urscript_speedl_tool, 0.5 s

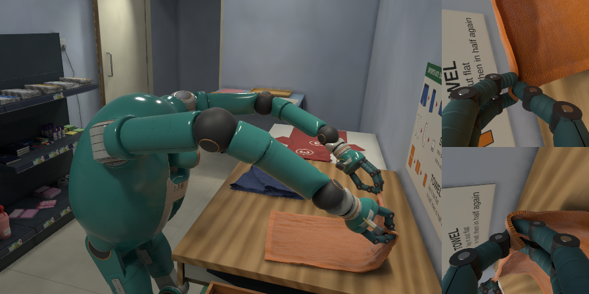R 440 490 789, 80 55 24, -53 84 -15, 0, tips 0 -5 146, 12 5 147, -12 5 146. L 508 487 1029, 54 54 -64, -35 84 42, 0, tips 0 6 146, 12 -5 147, -12 -3 145. Base. Camera 1476, 1 33 94, 100 -3 0

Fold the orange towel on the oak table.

speedl(in_tool([0.026, 0.029, 0.064, -0.06, 0.07, 0.05]), a=5) # right
rq_move(255) # right
set_thumb([0.000, 0.000, 0.000]) # right
set_index([0.000, 0.000, 0.000]) # right
set_middle([0.000, 0.000, 0.000]) # right
speedl(in_tool([-0.021, 0.030, 0.062, -0.06, -0.06, -0.05]), a=5) # left
rq_move(255) # left
set_thumb([0.000, 0.000, 0.000]) # left
set_index([0.000, 0.000, 0.000]) # left
set_middle([0.000, 0.000, 0.000]) # left
set_base([0.000, 0.000, 0.000])
